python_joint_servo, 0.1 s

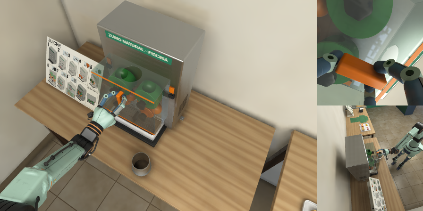R joints 3 26 100 27 -52 -18, 711 -130 367, 91 -40 4, -4 2 100, 39, tips 0 -52 146, 13 7 146, -14 7 146. Torso joints 198. Base. Camera 229 -330 1095, 53 5 -84, 11 -99 2
arm.servo_j([0.058, 0.458, 1.740, 0.463, -0.908, -0.307])
arm.gripper.move(0.039)
arm.move_thumb(0.000, -0.052, 0.146)
arm.move_index(0.013, 0.007, 0.146)
arm.move_middle(-0.014, 0.007, 0.146)
torso.move(0.198)
base.move(0.000, 0.000, 0.000)

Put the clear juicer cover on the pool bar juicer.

arm.servo_j([0.060, 0.478, 1.737, 0.451, -0.932, -0.293])
arm.gripper.move(0.024)
arm.move_thumb(0.000, -0.026, 0.142)
arm.move_index(-0.020, -0.003, 0.123)
arm.move_middle(0.021, -0.007, 0.120)
